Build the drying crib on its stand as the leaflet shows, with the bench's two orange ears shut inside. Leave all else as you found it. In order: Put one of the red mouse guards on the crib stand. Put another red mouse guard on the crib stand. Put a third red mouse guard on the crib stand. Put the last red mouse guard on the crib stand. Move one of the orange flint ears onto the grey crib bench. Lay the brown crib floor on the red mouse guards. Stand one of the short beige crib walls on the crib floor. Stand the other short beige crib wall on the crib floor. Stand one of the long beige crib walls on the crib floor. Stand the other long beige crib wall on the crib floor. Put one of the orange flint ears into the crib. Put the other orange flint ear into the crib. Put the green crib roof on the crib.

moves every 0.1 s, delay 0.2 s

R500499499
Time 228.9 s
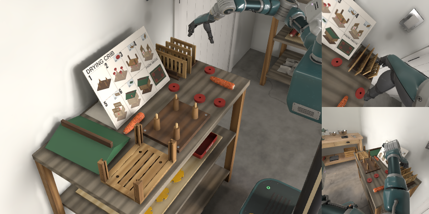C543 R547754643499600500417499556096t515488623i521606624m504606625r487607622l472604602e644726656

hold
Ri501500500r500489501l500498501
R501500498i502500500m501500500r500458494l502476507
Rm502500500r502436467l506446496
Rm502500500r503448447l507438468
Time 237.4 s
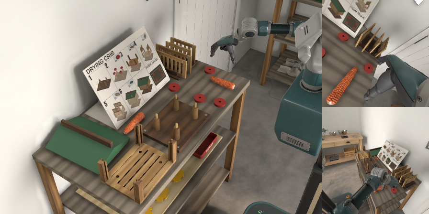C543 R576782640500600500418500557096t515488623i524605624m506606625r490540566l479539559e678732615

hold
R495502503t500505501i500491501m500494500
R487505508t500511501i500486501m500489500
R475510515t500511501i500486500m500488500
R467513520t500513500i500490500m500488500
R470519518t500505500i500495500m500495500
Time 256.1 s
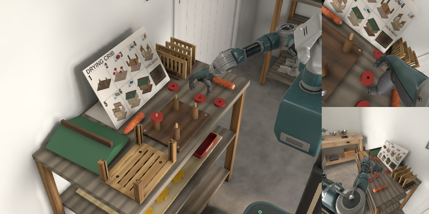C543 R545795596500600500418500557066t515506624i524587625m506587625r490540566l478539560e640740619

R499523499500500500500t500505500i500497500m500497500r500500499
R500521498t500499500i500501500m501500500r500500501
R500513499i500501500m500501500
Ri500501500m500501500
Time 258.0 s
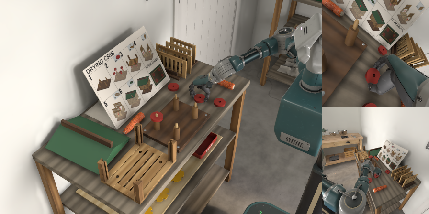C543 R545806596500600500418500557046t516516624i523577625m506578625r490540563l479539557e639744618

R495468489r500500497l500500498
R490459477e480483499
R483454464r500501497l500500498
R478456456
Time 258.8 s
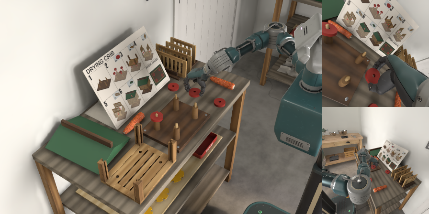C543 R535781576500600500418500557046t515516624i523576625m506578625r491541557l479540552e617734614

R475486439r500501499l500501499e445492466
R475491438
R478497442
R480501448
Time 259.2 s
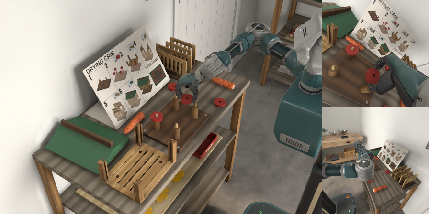C543 R523773550500600500418500557046t515516624i523576625m506578625r490542556l478541551e595730601

R484506458
R488510468
R494511481e489502486
R498510491e495502493
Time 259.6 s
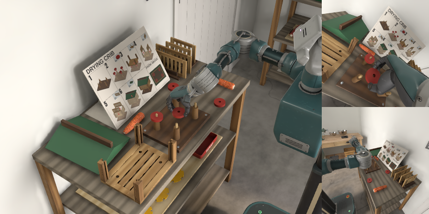C543 R516774534500600500418500557046t515516624i523576625m506578625r490542556l478541551e582732588

R500506498
hold
hold
hold
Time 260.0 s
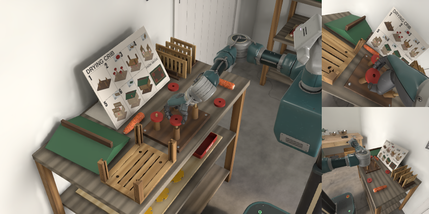C543 R515777531500600500418500557046t515516624i523576625m506578625r490542556l478541551e581732586

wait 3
R501501499
R501503499
R501504498
R501504498
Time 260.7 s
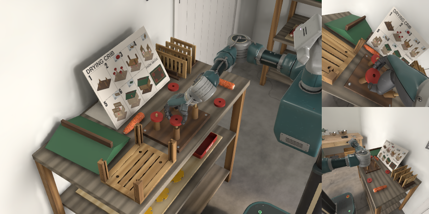C543 R515778531500600500418500557046t515516624i523576625m506578625r490542556l478541551e581733587

R501505498
R501505499
R501505499
R501505499
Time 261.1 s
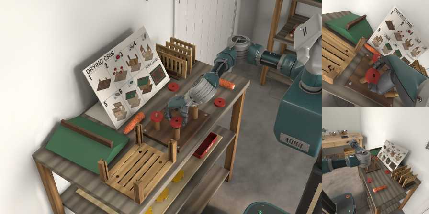C543 R515780531500600500418500557046t515516624i523576625m506578625r490542556l478541551e581734586

R501506499
R500506499
R500506499
R500505499
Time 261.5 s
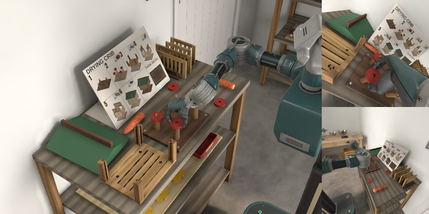C543 R515782531500600500418500557046t515516624i523576625m506578625r490542556l478541551e581735587

R501505499
R501505499
R501505499
R500505499
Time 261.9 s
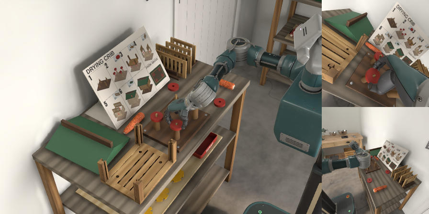C543 R515784531500600500418500557046t515516624i523576625m506578625r490542556l478541551e581736586

R500505499
hold
R501501499
hold
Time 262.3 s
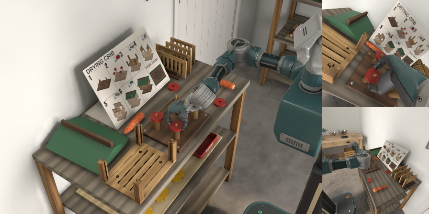C543 R515786531500600500418500557046t515516624i523576625m506578625r490542556l478541551e581737586

hold
R501500499t500506500i500497500m500496500
Rt500499500i500499500m500499500
R501499499i500501500m500501500
R501498499t500499500i500502500m500502500
R501491499t500499500i500503500m500503500
R503483503t500498500i500503500m500503500
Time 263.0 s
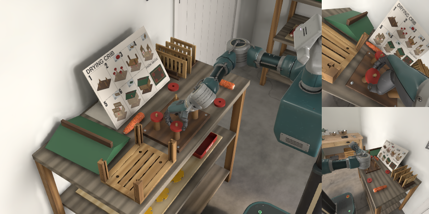C543 R515786531500600500418500557049t515514624i524577625m506579625r490542556l478541551e581737587

R514481519t500493500i500509500m500508500r500500503l500500502e515488520
R527485537m500506500r500499504l500499503e530491535
R538495552r500497505l501498506e545496546
R542504556r500499505e555504548
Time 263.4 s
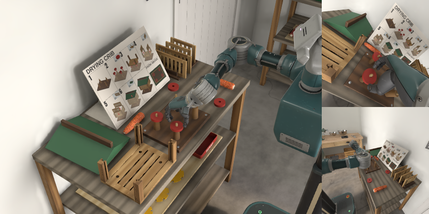C543 R520779538500600500418500557062t515509624i524585625m506586625r490542559l478541553e587734593

R545510557r500499504l500500503e563505546
R546510554r500501503l500500502e568503541
R549510552r500500502l500500502e573503534
R550508551r500500502e577502527
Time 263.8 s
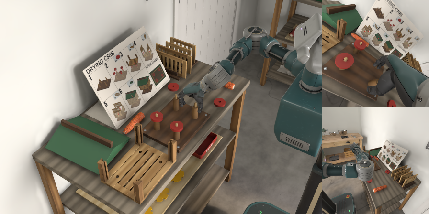C543 R536782558500600500418500557065t515507624i524587625m506587625r490540564l478540557e611735611

R551508549e583501521
R550511546e582501512
R542514537e571499505
R532519527
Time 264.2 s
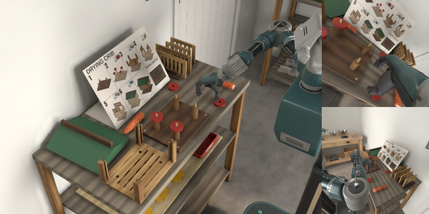C543 R556785578500600500418500557065t515507624i524587625m506587625r490540566l478539559e643735620

R517520515
R506517506
R500510500
R500503498500501500500
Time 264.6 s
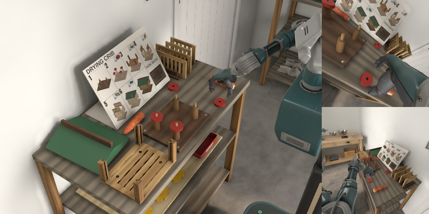C543 R568793588500600500418500557065t515507624i524587625m506587625r490540566l478539559e657737619

hold
hold
hold
R500500499
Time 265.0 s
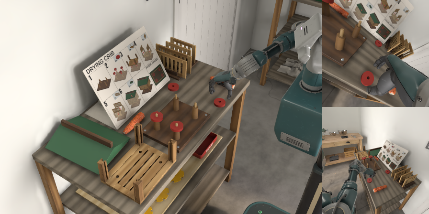C543 R567794588500600500418500558065t515507624i524587625m506587625r490540566l478539559e657737619

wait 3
R500507499t500503500i500499500m500499500
R500515499t501508500i500496500m500496500r500500499l500500499
R500522499t500502500i500498500m500499500r500500501l501500500
R500524499t500507500i500495500m500496500r500500499l501500499
R501520499t500497500i500501500m500501500r500500501l500500501
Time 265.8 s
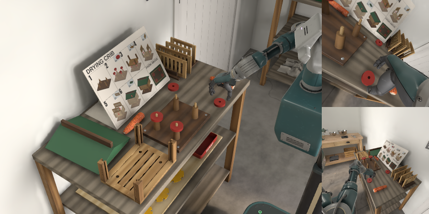C543 R567798588500600500418500558059t515511624i524585625m506585625r490540565l478539559e657739619

R501513498i500501500
R500505498t500496500m500501500
hold
hold
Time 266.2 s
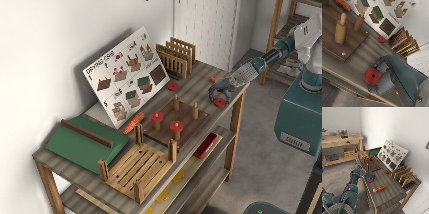C543 R568805588500600500418500558060t515510624i524584625m506585625r490540566l478539559e656742619

hold
Rt500505500i500495500m500495500
R500500499
Rt500505500i500495500m500495500
Rt500504500i500495500m500495500
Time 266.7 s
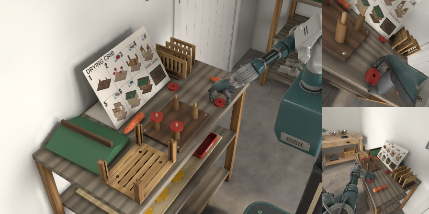C543 R567806588500600500418500558054t515512624i524581625m506581625r490540566l478539560e656742619

Rt500504500i500495500m500495500
Rt500504500m500499500
Ri500499500m500499500r500500499
Rt500509499i500498500m500497499r500500497l501500498
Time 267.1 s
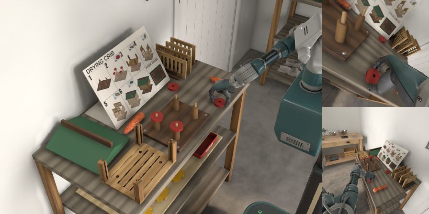C543 R567806588500600500418500558048t515514625i524576625m506577626r490540566l478539560e656742619

Rt501513498i499495499m500494498
Rr500500497l501500497
R500494499t501513498i499493499m500491498r500500497
R500486499r500500497l500500498
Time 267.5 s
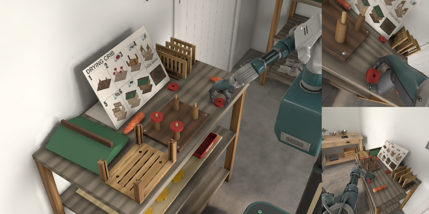C543 R567806588500600500418500558045t515517624i524576625m506578625r490540563l479540557e656742619

R491475497r500500497l500500498
R476466492r500500497l500500498e475488503
R459462488e455486502
R446463485r500501497l500501498
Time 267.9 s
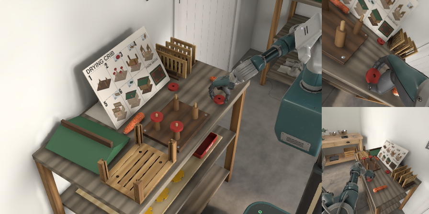C543 R564797587500600500418500558045t515516624i524576625m506577625r490540560l479540555e652739619

R440467483
R438469482501499500500
R441471483m500493498r499501499l500501498
R445473484e449486483
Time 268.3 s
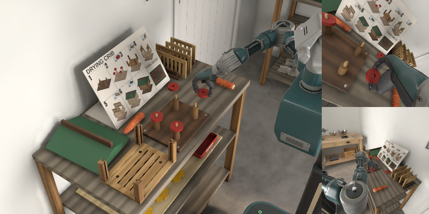C543 R541784582500600500418501557045t515516624i524576625m506577625r490541557l479541553e628735617

R452479486
R460488488m500493499r500502499
R472498491
R484505495
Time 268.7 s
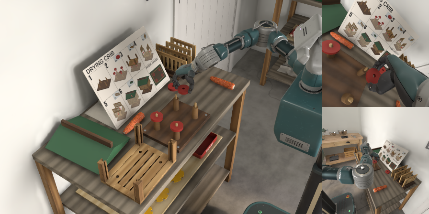C543 R521775577501600500418501557045t515516624i524576625m506577625r490542557l478541551e609731610

R494507498
R499505499
Rt501512498
hold
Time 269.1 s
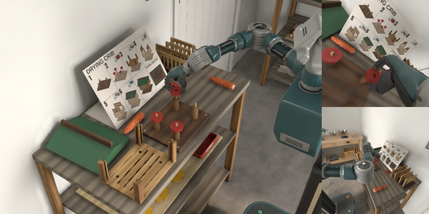C543 R516778576500600500418500557045t515516624i524576625m506577625r490543556l478541551e606732609

Ri500495499
hold
hold
hold
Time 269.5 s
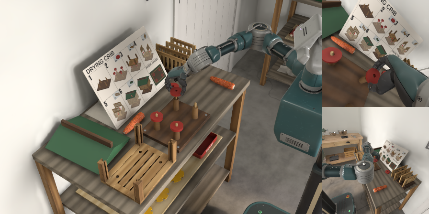C543 R516778576500600500418500557045t515516624i524576625m506577625r490543556l478541551e606732609

hold
R501500498
R500502498
R500503498
R500504498
R500504498
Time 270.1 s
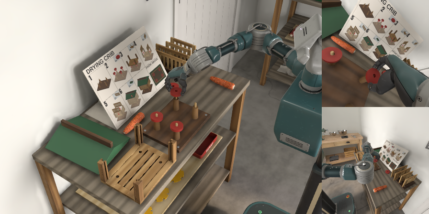C543 R516779576500600500418500557045t515516624i524576625m506577625r490543556l478541551e605732609

R500504499
R500504499
R501505499
R501506498
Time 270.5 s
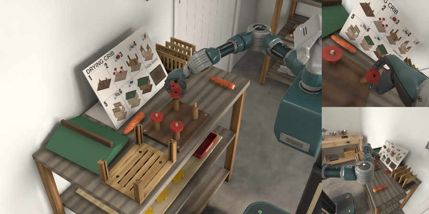C543 R516780576500600500418500557045t515516624i524576625m506577625r490543556l478541551e605733608

R501506498
R500505499
R500505499
R500505499
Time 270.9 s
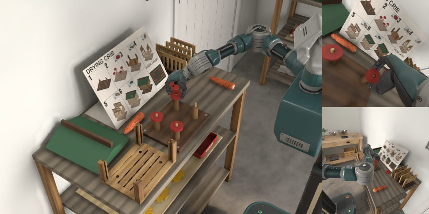C543 R516783575500600500418500557045t515516624i524576625m506577625r490543556l478541551e606735608

R501505498
R500505499
R500505499
R500504499
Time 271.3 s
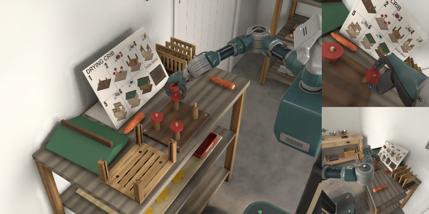C543 R516785576500600500418500557045t515516624i524576625m506577625r490543556l478541551e606736608

R501502498
hold
hold
hold
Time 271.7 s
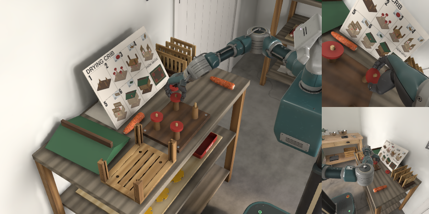C543 R516786576500600500418500557046t515516624i524576625m506577625r490543556l478541551e606737608

Rt500506499i499497500m500497499
R500499499t500499500i500499500m500499500
Ri500501500m500501500
R500497499t500499500i500502500m500502500e501496501
R500491499t500499500i500503500m500503500e501493501
R500485502500501500500t500498500i500503500m500503500e501492501
R499482518500505500500t500492500i500508500m500508500r500498503l500500502e506492504
R499486538500510500500i500508500r500497504l500499503e510494506
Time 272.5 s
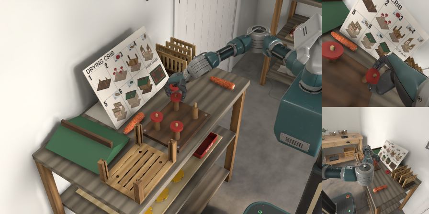C543 R516783576500600500418500557051t515514624i524579625m506580625r490543556l478541551e606734609

R498497556500514500500r500499505l501498506e514497508
R498509563500516500500r500499503
R497516564500516500500r500500502l500500503
R497517560501515500500r500500502l500500502
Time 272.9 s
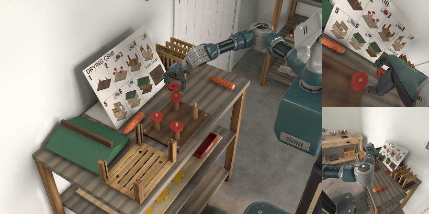C543 R516781596500600500429500570065t515506624i524587625m506587625r490541561l479540556e610733611

R498521548501512500500r500500502l500500502
R499523534501508500500r500500502
R500522516500504501500r500500502
R500516505r500500502l501500501e498505499
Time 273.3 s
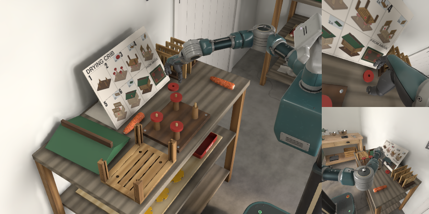C543 R515788615500600500441501581066t515506624i524587625m506587625r490541563l478540558e612737611

R501509499r500500502
R500502498501500500500
hold
hold
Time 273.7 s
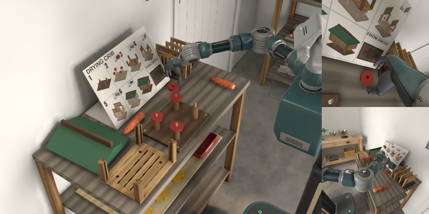C543 R515794618500600500443500582066t515506624i524587625m506587625r490540566l479539560e612739611

hold
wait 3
R500507499t500504500i499498500m500499500
R500515499t500508500i499496500m500497499r500500499l500500499
R499523499t500503500i500498500m500499500r500499500l500499500
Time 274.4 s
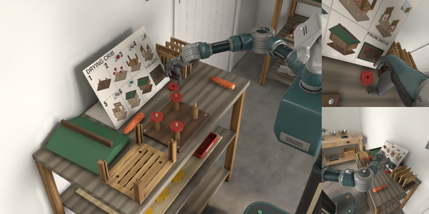C543 R515795618500600500443500582065t515507624i524586625m506587625r490541566l479539560e612739611

R499524499m500499500
R499521499t500498500r500500501
R500513499t500498500m500499500
R500505499
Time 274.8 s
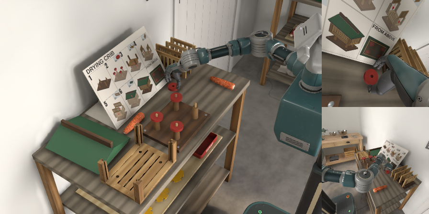C543 R514804618500600500443500582060t515510624i524584625m506585625r490540566l479539560e611744610

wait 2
Rt500503500i500497500m500497500
Rt500506500i500495500m500495500
Ri500495500m500495500
Rt500505500i500495500m500495500
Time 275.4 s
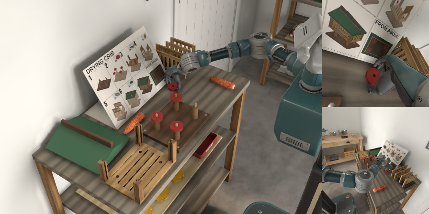C543 R514806618500600500443500582058t515510624i524583625m506583625r490540566l479539560e611744610

Rt500504500i500495500m500495500
Rt500499500i499500500m500499500
Rt500505500i499499500m500499500r500500499l500501499
Rt501510499i499497500m500497499r500500497l500500498
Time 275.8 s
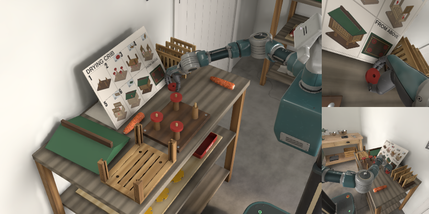C543 R514806618500600500443500582048t515514624i524578625m506577625r490540566l479539560e611744610

R500498499t501513498i500494499m500495498l501500497
R500492498r500500497l501501497
R502483496t500512498i500491499m500493498r500500497l501501497
R508472485500497500500m500493499r500500497
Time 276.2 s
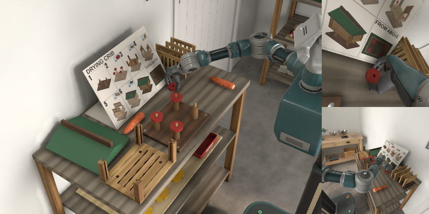C543 R514805618500600500443500582046t515517624i524578625m506577625r490540564l479539557e611744610

R515466473500494500500r500500497l500500498e513482509
R523467458500491500500i499493499r500500497l500500498
R528471450500490500500
R529475444500489499500t501513498r500501497l500501498
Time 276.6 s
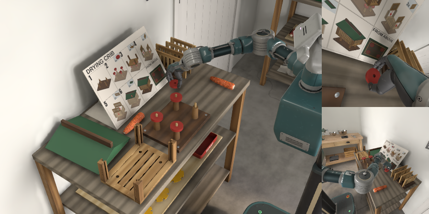C543 R518794611500600500439500579045t515517624i524577625m506577625r490540560l479540554e615738613

R527475443500489499500
R524475441500490499500e501488502
R522475441499490500500r499501499l500501499e494488498
R517477444499491500500e486488494
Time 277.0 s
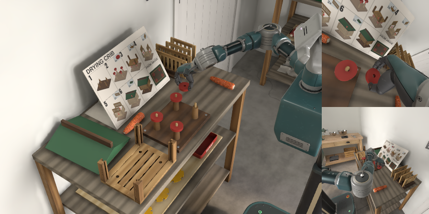C543 R529784590500600501428499569045t515517624i524577625m506577625r490541557l479541552e619735615

R513481449500492499500
R510489458500494499500t502513498r500502499
R508495467500496499500
R505504479499497500500
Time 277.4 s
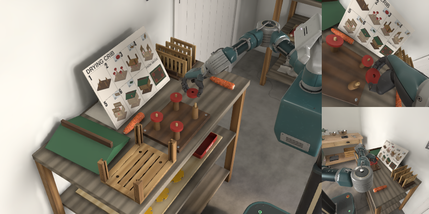C543 R535776569500600501420499560045t515517624i524577625m506577625r490542556l478542551e613731612

R503508489
hold
hold
hold
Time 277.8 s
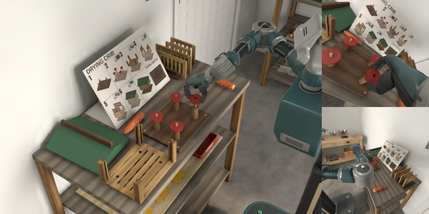C543 R537777561500600500418500558045t516516624i524577625m506577625r490543556l478542551e610732611

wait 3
R500501499
R500503499
R500504499
R499504499
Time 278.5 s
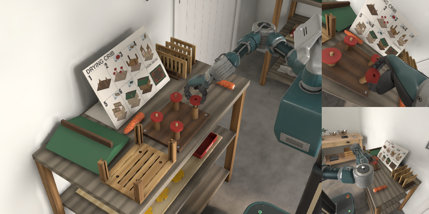C543 R537778562500600500418500558045t516516624i524577625m506576625r490543556l478542551e610733611

R499504499
R500505498
R501505498
R501505498
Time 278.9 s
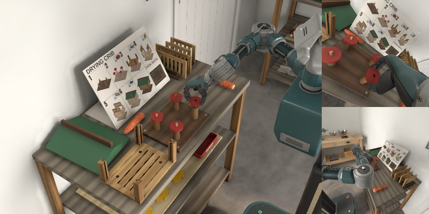C543 R536780562500600500418500558045t516516624i524577625m506576625r490543556l478542551e610734611

R500505499
R500506499
R500506499
R500505499t500513498m500495499
